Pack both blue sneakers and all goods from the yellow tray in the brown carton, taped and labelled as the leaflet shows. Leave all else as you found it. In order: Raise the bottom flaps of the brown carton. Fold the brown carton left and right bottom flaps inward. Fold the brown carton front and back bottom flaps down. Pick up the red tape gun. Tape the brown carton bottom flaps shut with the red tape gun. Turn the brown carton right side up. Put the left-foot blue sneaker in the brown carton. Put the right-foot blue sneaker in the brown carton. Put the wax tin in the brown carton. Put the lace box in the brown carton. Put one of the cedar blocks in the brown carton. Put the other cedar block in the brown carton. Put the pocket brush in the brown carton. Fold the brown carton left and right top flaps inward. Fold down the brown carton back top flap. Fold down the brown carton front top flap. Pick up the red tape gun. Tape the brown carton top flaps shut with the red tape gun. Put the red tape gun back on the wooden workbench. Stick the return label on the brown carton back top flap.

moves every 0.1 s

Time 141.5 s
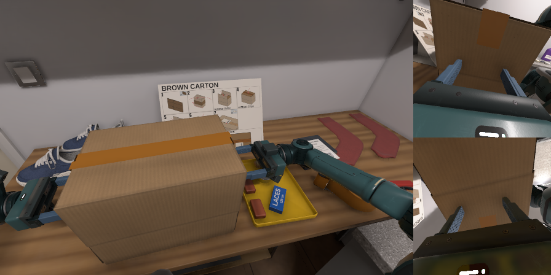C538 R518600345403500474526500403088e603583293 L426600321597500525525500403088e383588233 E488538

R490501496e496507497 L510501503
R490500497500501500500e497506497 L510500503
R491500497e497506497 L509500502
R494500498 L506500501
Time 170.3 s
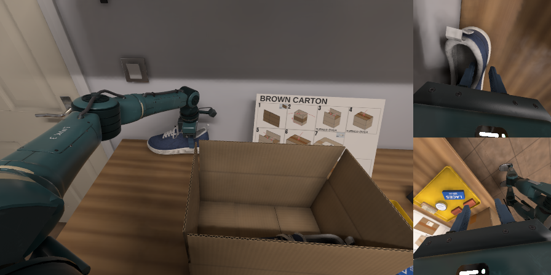C538 R617596263482598510455500411056e628551183 L485627400500600508497508400032e443554335 E527538

hold
L500500500500499500468
hold
hold
hold
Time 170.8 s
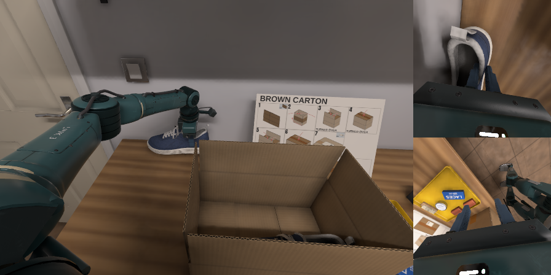C538 R617596263482598510455500411056e628551183 L485627399500600508498508400014e443554335 E527538

hold
L499501503
L499501505502501500500
hold
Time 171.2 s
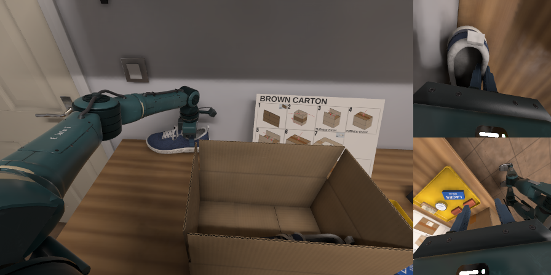C538 R617597263482598510455500411056e628551183 L485627399500600506498506400006e443554336 E527538

hold
hold
L499488497
L499475488
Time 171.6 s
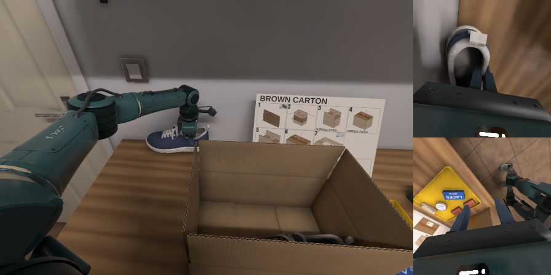C538 R617597263482598509455500411056e628551182 L485624397500600507498507400005e441553335 E527538

L499464480
L501459476e477478497
L505454474
L507450473
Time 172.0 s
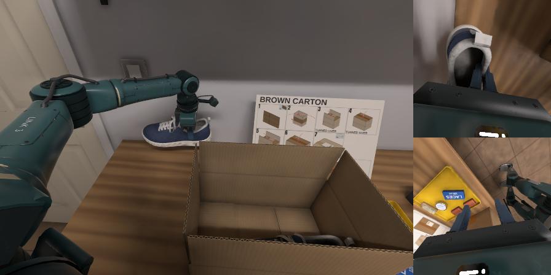C538 R617597263482598509455500411056e628551182 L486608387501600509498509400005e430546333 E527538

L508448472
L509446472
L510446471e495477497
L511446471e497478497
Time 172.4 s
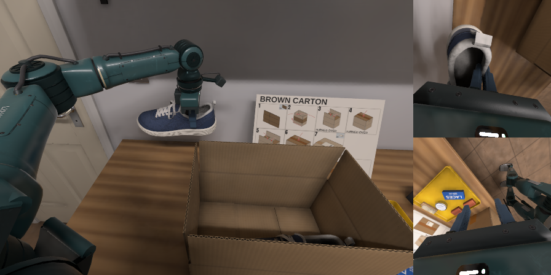C538 R617597263482598509455500411056e628551182 L490585375501600509498509400005e425537332 E527538

L515448469e504478499
L519451466
L522455464
L525457464499501500500
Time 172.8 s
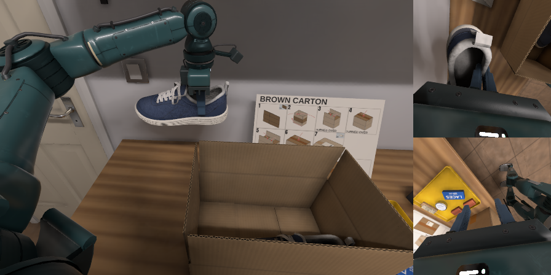C538 R617597263482598509455500411056e628551182 L498566361501600508498508400005e428528331 E527538

L530464462498501500500
L536472460498501501500e530481503
L542483459496501501500e536483503
L545491460495501501500e540487502
